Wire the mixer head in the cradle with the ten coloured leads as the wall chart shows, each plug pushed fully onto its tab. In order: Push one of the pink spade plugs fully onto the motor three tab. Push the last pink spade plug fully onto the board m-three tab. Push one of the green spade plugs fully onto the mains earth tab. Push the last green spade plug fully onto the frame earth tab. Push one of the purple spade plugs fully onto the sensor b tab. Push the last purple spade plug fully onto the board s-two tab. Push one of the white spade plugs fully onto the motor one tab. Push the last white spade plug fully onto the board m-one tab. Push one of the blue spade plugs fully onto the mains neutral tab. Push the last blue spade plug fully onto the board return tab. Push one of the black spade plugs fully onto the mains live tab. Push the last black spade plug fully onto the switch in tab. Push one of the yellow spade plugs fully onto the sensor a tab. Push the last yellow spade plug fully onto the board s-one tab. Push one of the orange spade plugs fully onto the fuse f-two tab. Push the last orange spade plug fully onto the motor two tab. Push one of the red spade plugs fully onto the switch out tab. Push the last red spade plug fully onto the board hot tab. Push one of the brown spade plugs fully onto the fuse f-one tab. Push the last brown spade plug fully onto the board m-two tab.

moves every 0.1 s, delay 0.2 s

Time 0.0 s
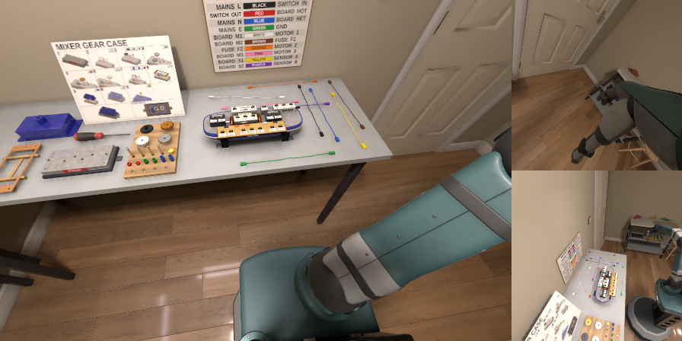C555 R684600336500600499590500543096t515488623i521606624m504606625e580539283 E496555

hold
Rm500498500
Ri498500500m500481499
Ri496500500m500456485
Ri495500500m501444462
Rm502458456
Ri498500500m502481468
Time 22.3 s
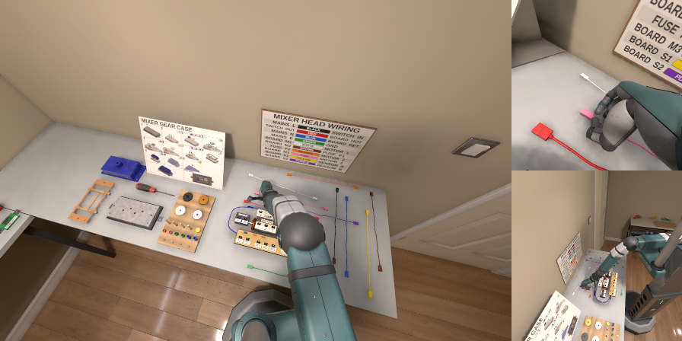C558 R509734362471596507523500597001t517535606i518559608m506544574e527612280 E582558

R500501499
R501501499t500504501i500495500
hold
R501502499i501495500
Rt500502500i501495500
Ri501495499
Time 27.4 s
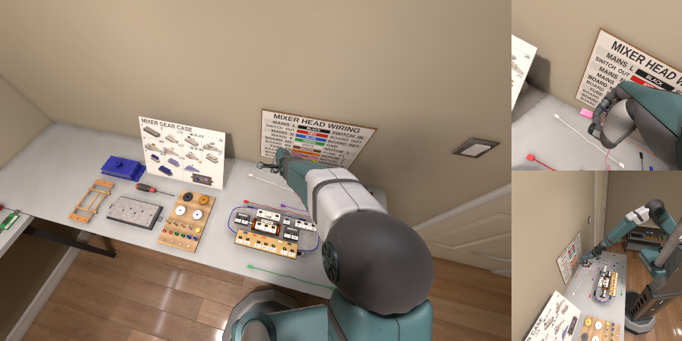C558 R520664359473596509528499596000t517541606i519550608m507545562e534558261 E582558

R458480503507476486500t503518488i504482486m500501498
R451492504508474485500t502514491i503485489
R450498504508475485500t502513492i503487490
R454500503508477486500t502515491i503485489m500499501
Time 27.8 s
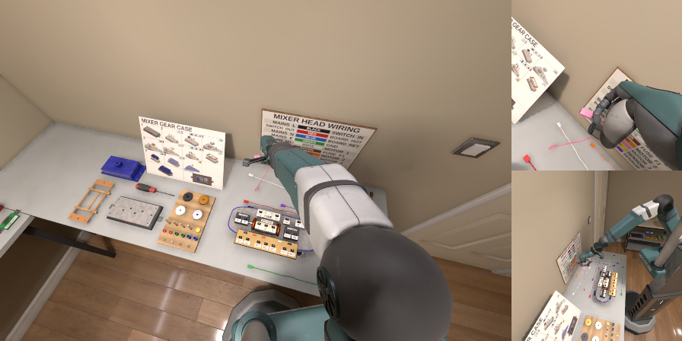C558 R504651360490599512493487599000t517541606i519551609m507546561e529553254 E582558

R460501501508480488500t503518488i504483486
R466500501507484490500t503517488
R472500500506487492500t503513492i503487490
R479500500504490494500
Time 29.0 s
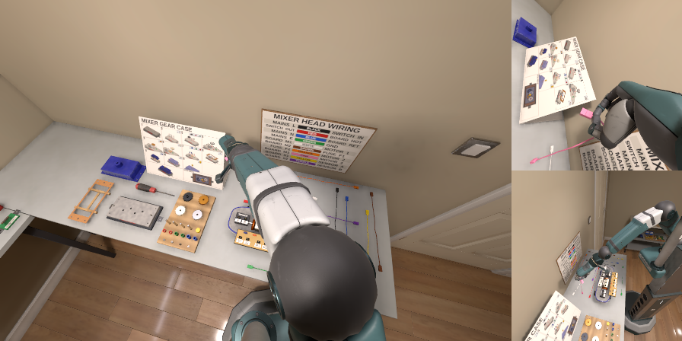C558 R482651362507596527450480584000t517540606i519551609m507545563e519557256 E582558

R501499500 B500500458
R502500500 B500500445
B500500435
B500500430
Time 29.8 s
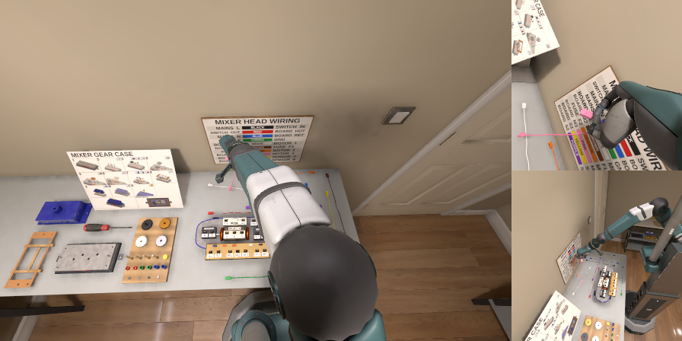C558 R482651363507596527450480584000t517540606i519551609m507545563e518557256 E582558

B500500446
B500500458
R499499500 B500500472
B500500487
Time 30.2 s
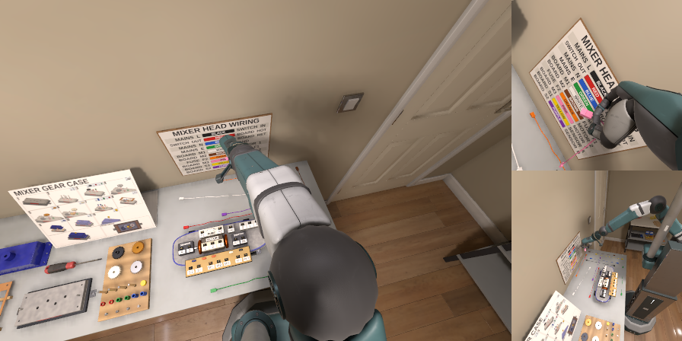C558 R482651363507596527450480584000t517540606i519551609m507545563e518557256 E582558

R498500499 B502500503
B505500518
B509500534
R500500500 B512501547
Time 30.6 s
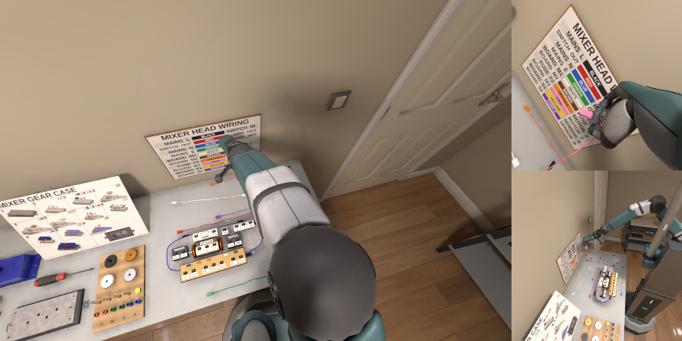C558 R482651362507596527450480584000t517540606i519551609m507545563e519557256 E582558

B515501559
R499500499 B517501566
B519501572
R500499499 B520501574
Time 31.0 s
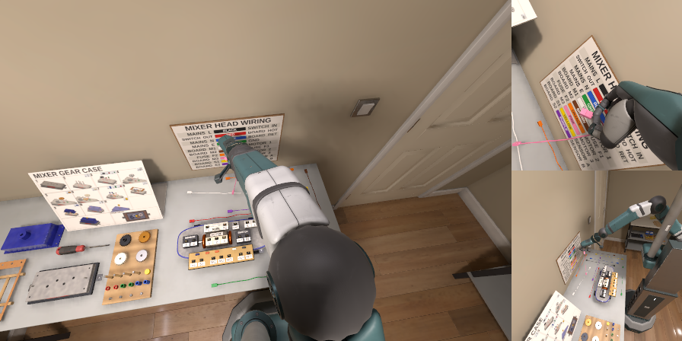C558 R481651362507596527450480584000t517540606i519551609m507545563e520557256 E582558

B520501574
B518501569
B516501562
B513501551
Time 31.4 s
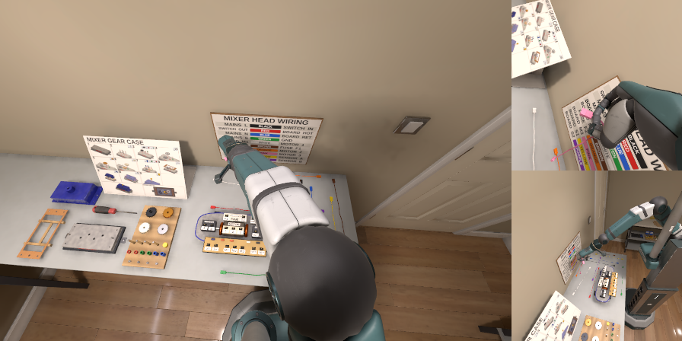C558 R481651362507596527450480584000t517540607i519551609m507545563e519557256 E582558

R500500500 B510501539
B507500524
R501500500 B503500510
hold
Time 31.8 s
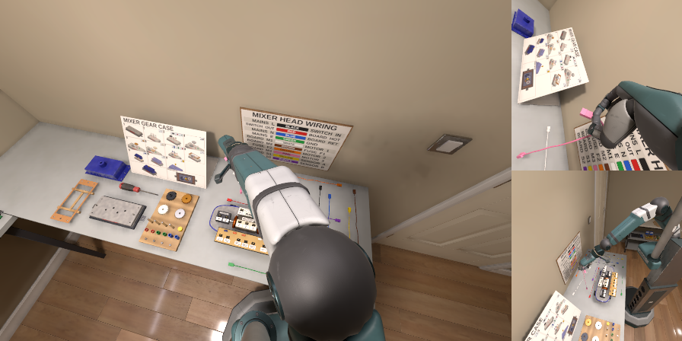C558 R481651362507596527450480584000t517540607i519551609m507545563e519557256 E582558

R500499500
hold
hold
hold
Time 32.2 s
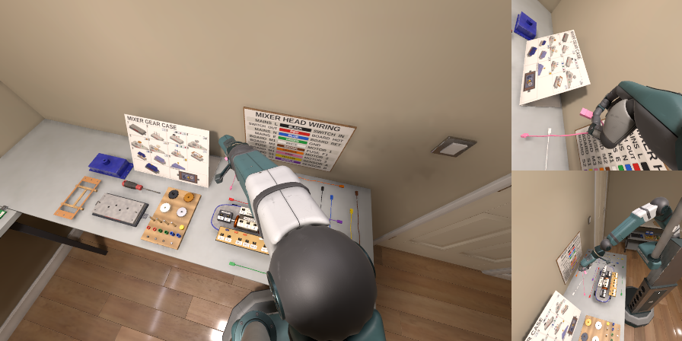C558 R482651362507596527450480584000t517540607i519551609m507545563e519557256 E582558

hold
hold
hold
hold
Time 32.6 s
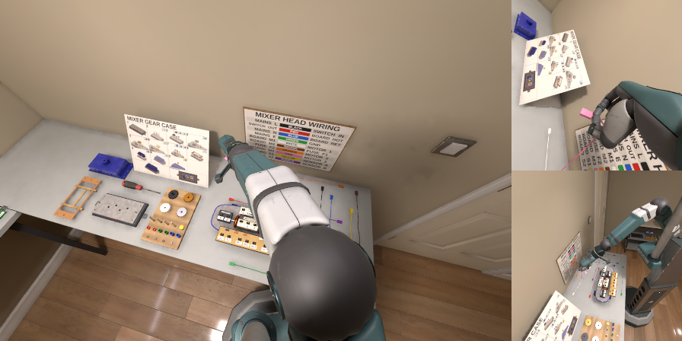C558 R482651362507596527450480584000t517540607i519551609m507545563e519557256 E582558

hold
hold
hold
hold
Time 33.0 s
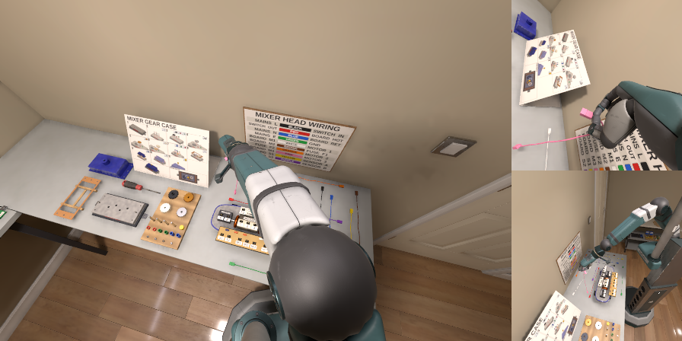C558 R482651362507596527450480584000t517540607i519551609m507545563e519557256 E582558

hold
hold
hold
R492502499500499500500
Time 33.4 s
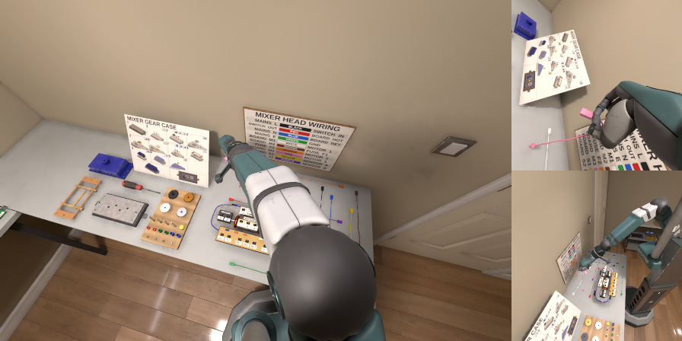C558 R482651362507596527450480584000t517540607i519551609m507545563e519557256 E582558

R484506498500497500500
R478516499500496500500
R479525500500497500500
R497530502500500500500
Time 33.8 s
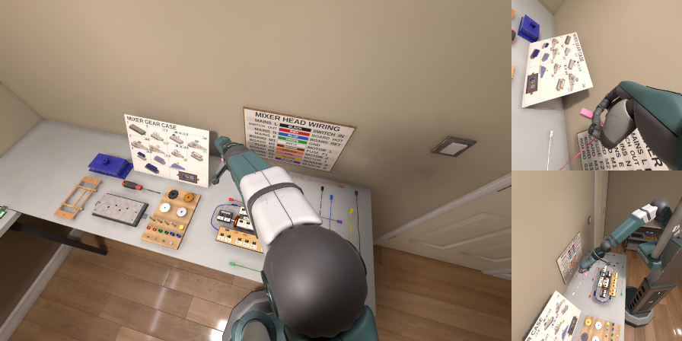C558 R477653362506596528448480583000t517540607i519551609m507545563e518558256 E582558

R519532503501503500500
R533531503501505500500
R538529502501505500500
R540527497502504498500
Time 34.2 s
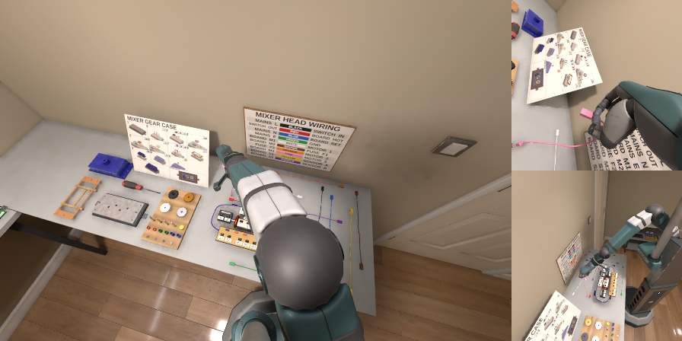C558 R479666363507596528449480583000t517540607i519551609m507545563e516564261 E582558

R540525489504501496500
R538521479507498493500
R535517471509496491500
R531514464511494489500
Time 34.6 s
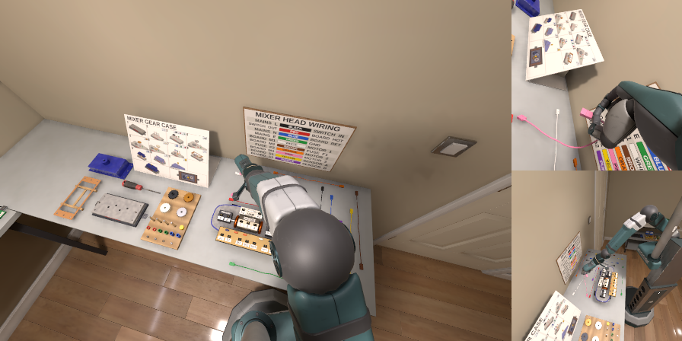C558 R495677360512594532451478584000t517540607i519551609m507545563e521567264 E582558

R526513460512492486500t503515490i504485488
R518512457514489483500t503518488i504483486
R510511456516486481500t504520486i505481484
R500510458517485480500t504522483i505479481
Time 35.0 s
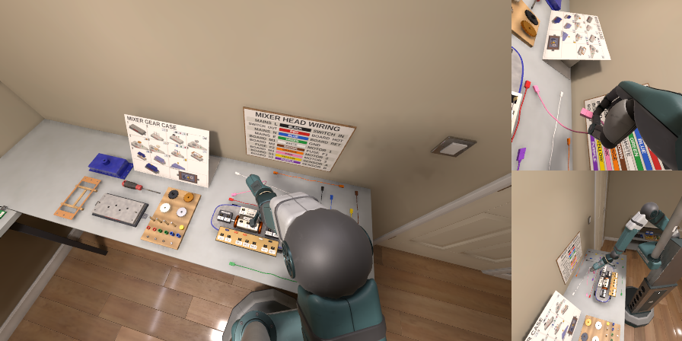C558 R508682346523584549438474574000t517540607i519551609m507545563e524564264 E582558

R493509462517485481500t505524481i506477479
R489508467516487482500t506526478i507476476
R489507471515488484500
R490507476512491487500
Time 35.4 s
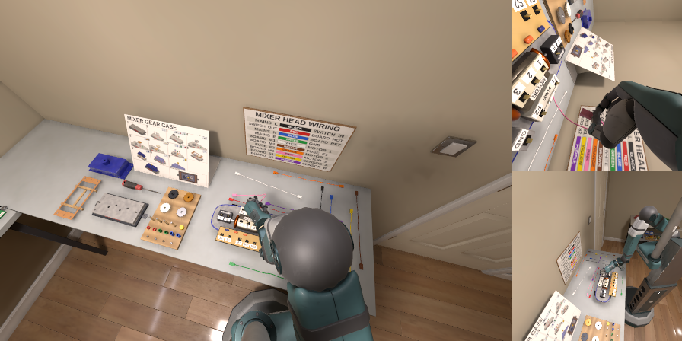C558 R507686328531558575416480550000t517541606i519550608m507545563e519570266 E582558

R492508480510493490500
R495509486507495494500t505525480i506477478
R497508491504497496500t504522484i505479482m500501499
R499505496t504519487i505482485m500501498
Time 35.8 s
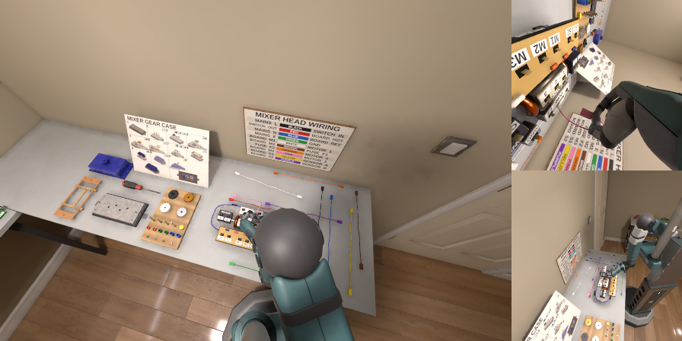C558 R504688320530542586409486538000t517541606i519551608m507545563e515577269 E582558

Rt503515490i504485488
Rt502514492i503486490
Rm500500501
Rm500499501
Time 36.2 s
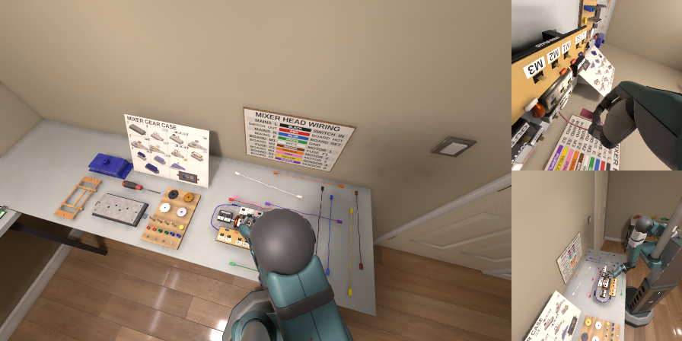C558 R503690318529539587408488537000t517541607i519551609m507546561e513580270 E582558

Ri503486489
Rm500500501
Rm500500501
Rt503514491
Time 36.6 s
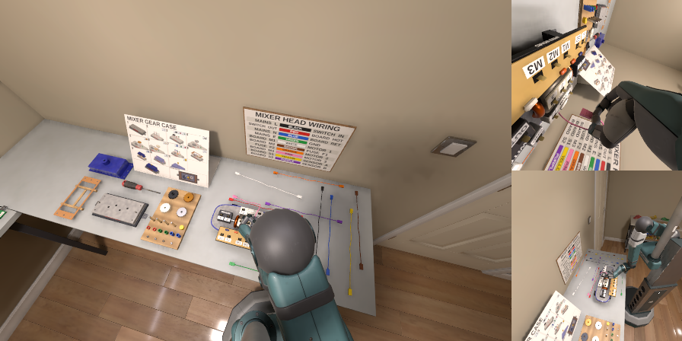C558 R503690318529539587408488537000t517541607i519551609m507545562e513580270 E582558

hold
hold
hold
hold
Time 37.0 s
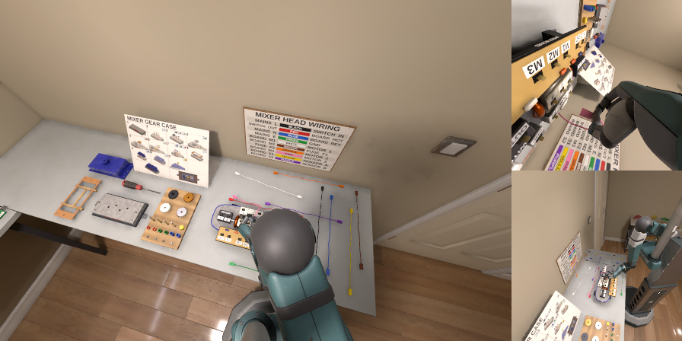C558 R503690318529539587408488537000t517541607i519551609m507545563e513580270 E582558

hold
hold
hold
hold
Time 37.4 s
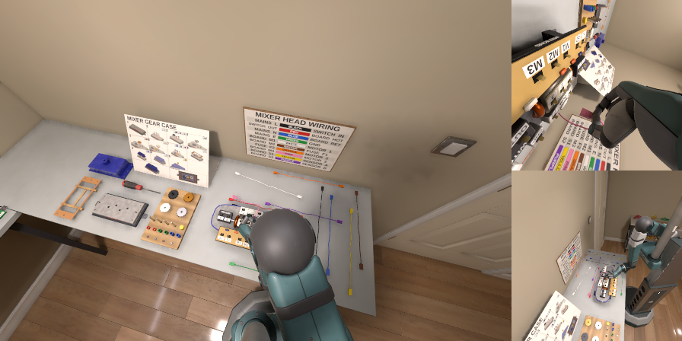C558 R503690318529539587408488537000t517541607i519551609m507545563e513580270 E582558

hold
hold
hold
hold
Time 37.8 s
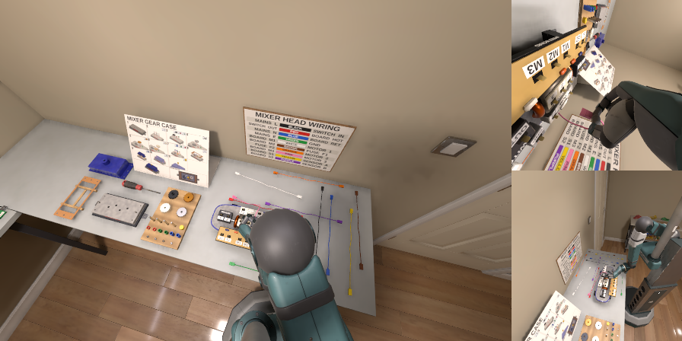C558 R503690318529539587408488537000t517541607i519551609m507545563e513580270 E582558

hold
hold
hold
hold
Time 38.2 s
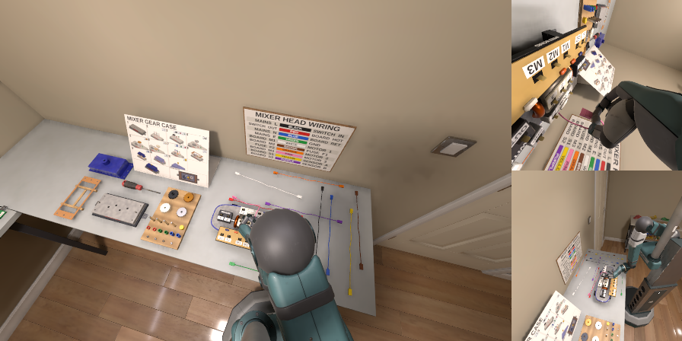C558 R503690318529539587408488537000t517541607i519551609m507545563e513580270 E582558

hold
hold
hold
hold
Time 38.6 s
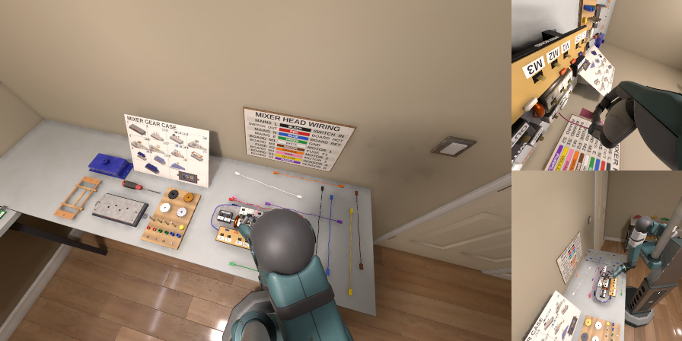C558 R503690318529539587408488537000t517541607i519551609m507545563e513580270 E582558

hold
hold
hold
hold
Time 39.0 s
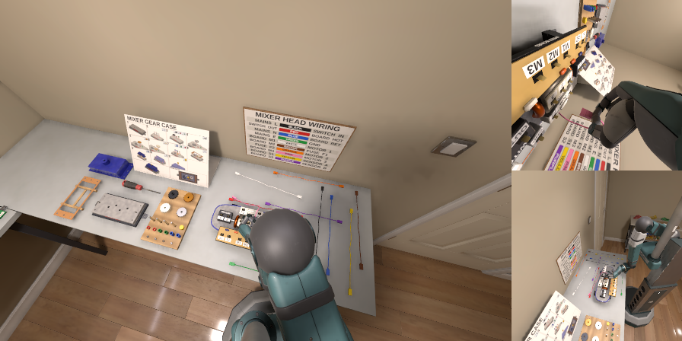C558 R503690318529539587408488537000t517541607i519551609m507545563e513580270 E582558

R500505499503499499500
R499512499505499498500
R499517499506498497500
R499519498505499497500
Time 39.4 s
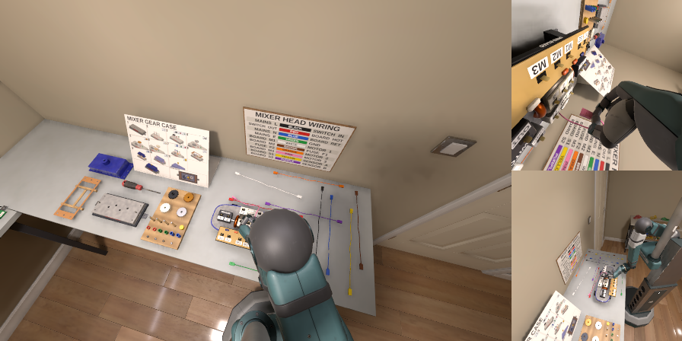C558 R503692318529536589407488535000t517541607i519551609m507545563e512585272 E582558

R499518498503499498500
R499514499
R500510499501500500500
R500508500
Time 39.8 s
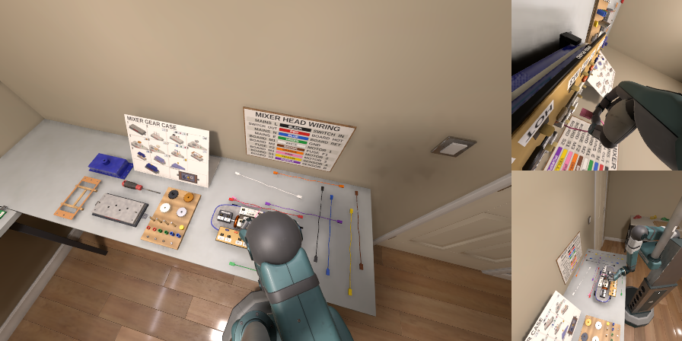C558 R503698318529530591406489533000t517541607i519551609m507545563e511593274 E582558

R500506500
R500505500
Rt503516489i504484487
Rt503519486i504482484
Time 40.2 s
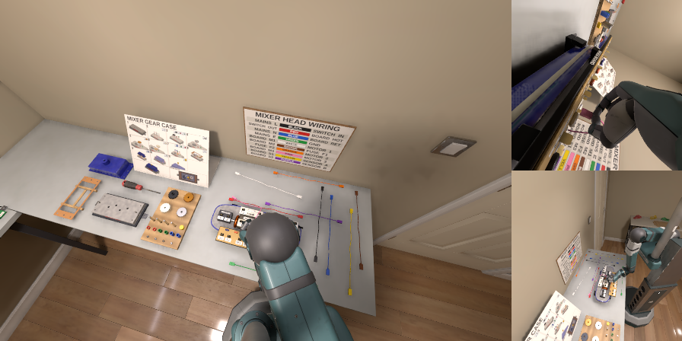C558 R503701318529530591406488533000t517541607i519551609m507545563e511597275 E582558

Rt504521484i505479482
Rt505523482i506478480
Rt505526479i506476477
Rt506526478i507475475
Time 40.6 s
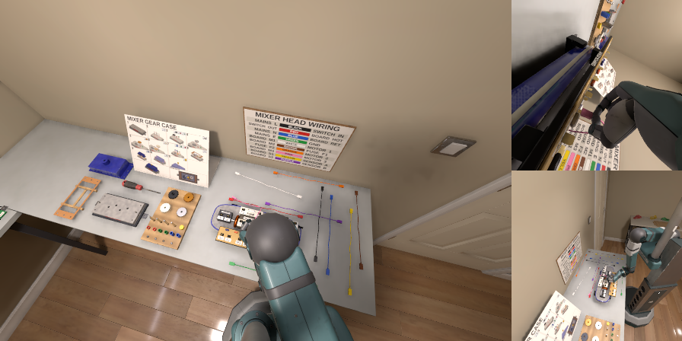C558 R503701318529530591406488533000t517541607i519551609m507545563e511598275 E582558

R500503500
R500504500
R500506500
R500508499t506526478
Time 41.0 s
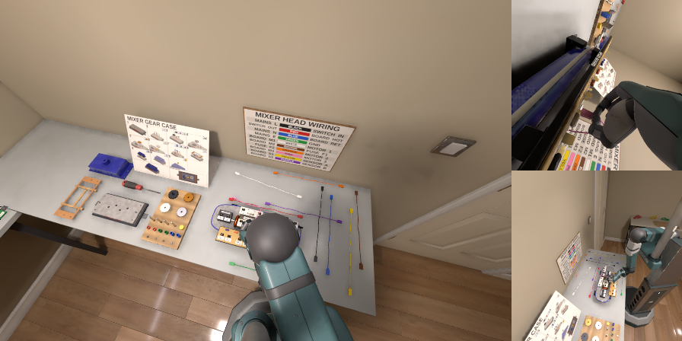C558 R503701318529530591406488533000t517541607i519551609m507545563e511598275 E582558

R500509499
hold
Rt506526478
R501507500
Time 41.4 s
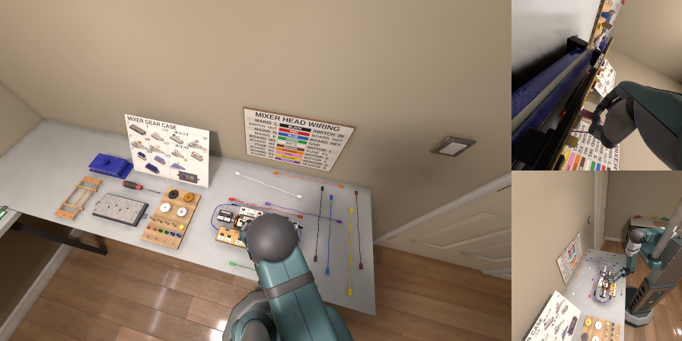C558 R502702318528529591406488533000t517541607i519551609m507545563e511599275 E582558

hold
hold
R501508500
R501509500
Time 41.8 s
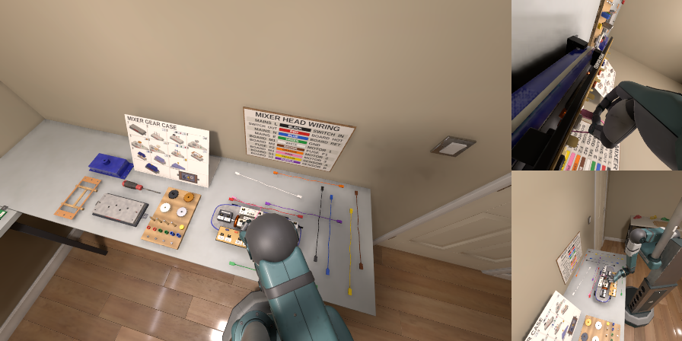C558 R503702318529529591406488533000t517541607i519551609m507545563e511599275 E582558

R501511500
R500509501
R500510500
hold
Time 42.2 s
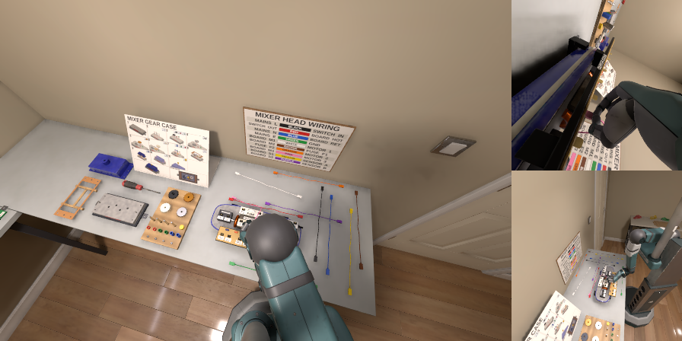C558 R503703318529529591406488533000t517541607i519551609m507545563e511600276 E582558

hold
R500512501
R500514501
R500515501
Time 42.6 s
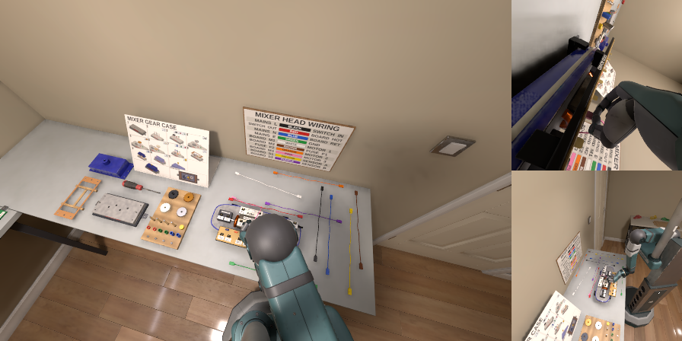C558 R502703318529529591406487533000t517541607i519551609m507545563e510600276 E582558

R500514501
R500509501
R500504500
R500500500
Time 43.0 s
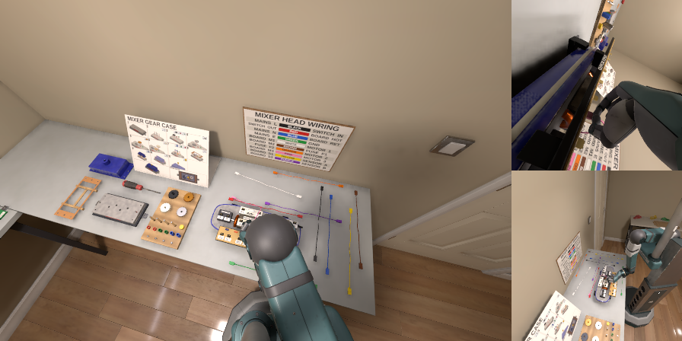C558 R502703319528529591406487533000t517541607i519551609m507545563e510600276 E582558

R500497500
hold
hold
R500499500
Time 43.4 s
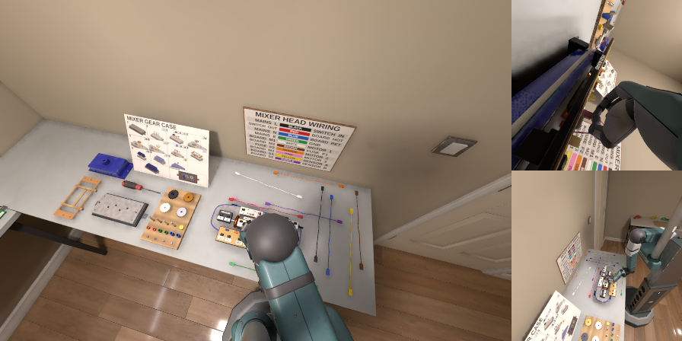C558 R503702317529530591406489533000t517541607i519551609m507545563e511598275 E582558

R500500500
hold
hold
hold
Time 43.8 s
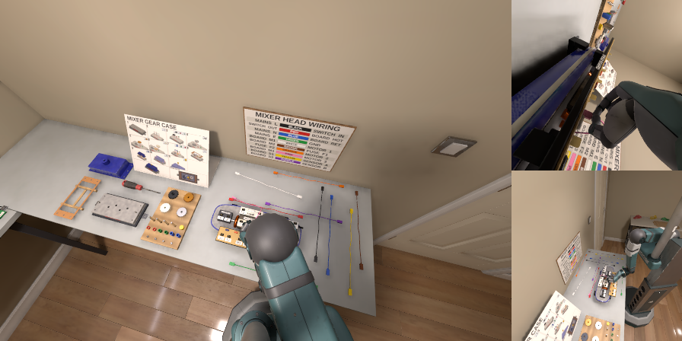C558 R503703317529530591406488533000t517541607i519551609m507545563e511599275 E582558

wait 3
Ri507475476
Rt504521483i505480481m500500502
Rt502507494i501495492m500500504
Rt501493500i499510498m500497508
Rt501489501i499513499m500499508
Rt501488502i499513500
Rt500493500i499506501m499501504
hold
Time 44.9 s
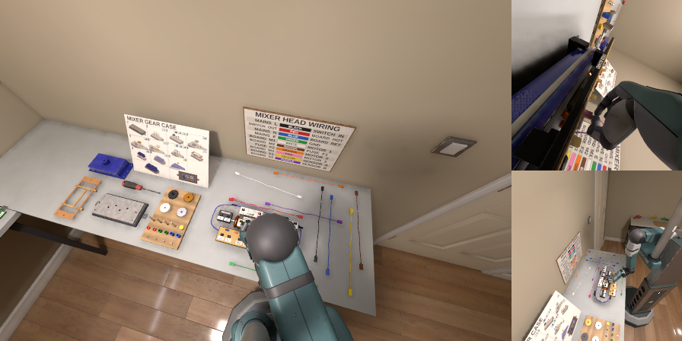C558 R503702317529530591406488533003t518534607i518560607m507543571e511599275 E582558

Rt500501499m500500502
R498497495500499500500
R495492490500498500500i500499500
R492481490497498503500
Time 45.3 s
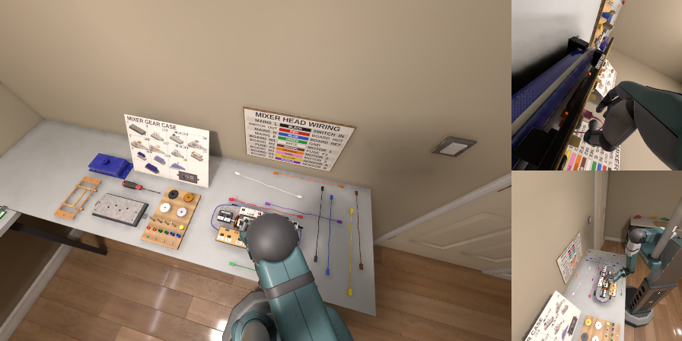C558 R503703317529530591406488533009t518530606i518564608m506544574e511599275 E582558

R492471492494499506500
R495462493488502511500
R499459492483505516500
R503463493479509519500
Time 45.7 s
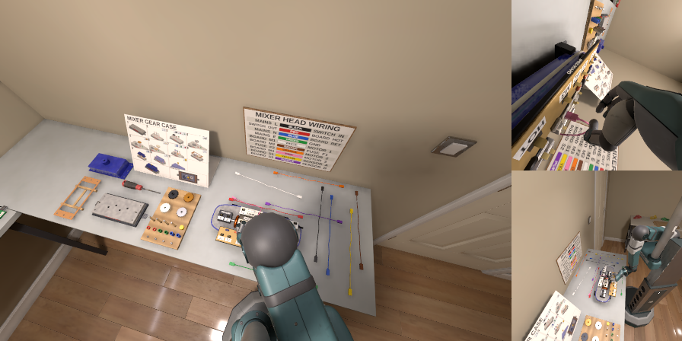C558 R500695314526535590406486532008t518530606i518564608m506544574e509590272 E582558

R504471495478511520500
R504477500478512519500
R503482504479513517500
R502484505481513515500
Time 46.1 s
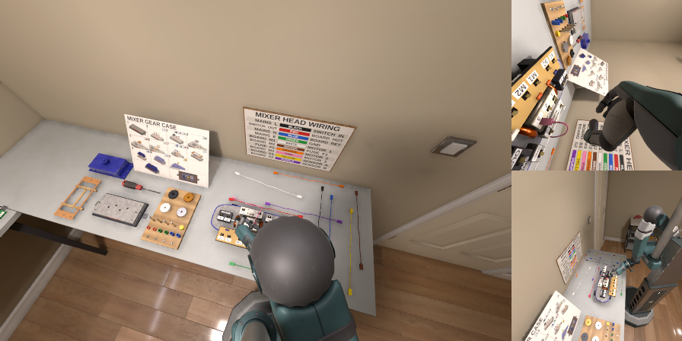C558 R500681310522565573416474548008t518530606i518564608m507544574e515563260 E582558

R502486505483512513500
R502488504486511511500
R501490504488510510500
R501492503490509508500
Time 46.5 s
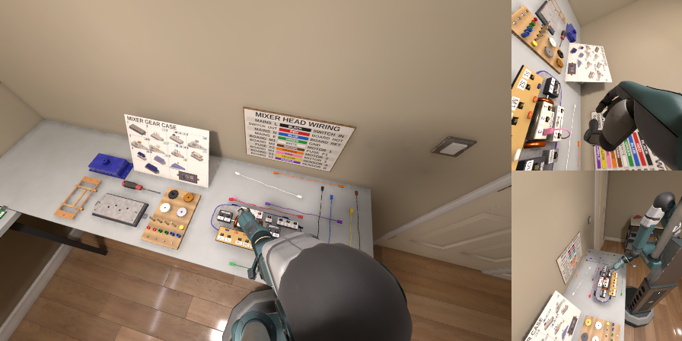C558 R501675311516586548434473570008t518530606i518564608m507544574e521550249 E582558

R501493503492508507500
R501494502494506505500
R501496502495504503500
R501498501497502502500
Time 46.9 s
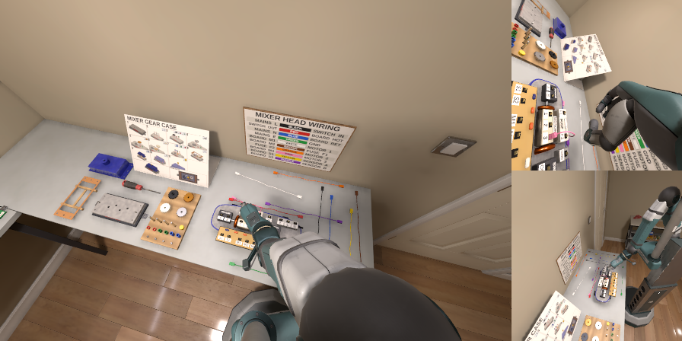C558 R501672312509594532447477582008t518530606i518564608m507544574e524545244 E582558

R500499500499501501500
hold
R500500500
R500500501500500500500t500503500i501497500
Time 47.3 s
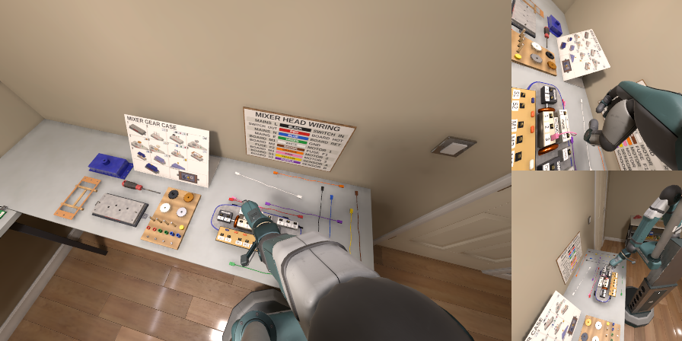C558 R501671312508596527452480585008t518530606i518564608m507544574e524544243 E582558

R499502506498503502500t500504498i501496498m500500499
R496505512495506506500t500501500i500498500m499500500
R493508521492511510500t501506497i501494497m500500499
R490511529490516514500t500499501i500499501m500500501
R488513534487519516500t500505498i501494498m500500499
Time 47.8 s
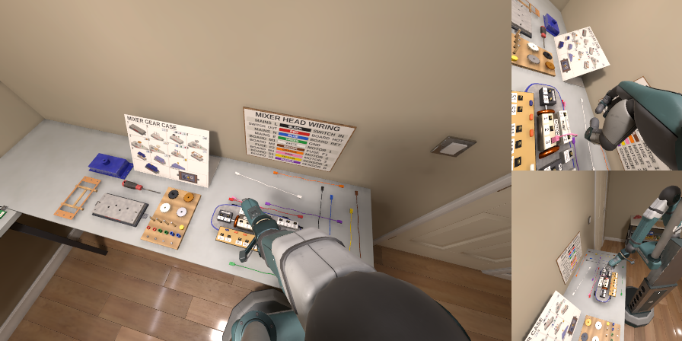C558 R500672315505597524456481588004t518533605i518561607m506544574e524545244 E582558

R487515537486521517500t499499502i499501502m500500501
R487516538487522517500t500505498i500495498m500500499
R487518538487523516500t499498502i499503502m500500501
R487524538487523515500t500498501
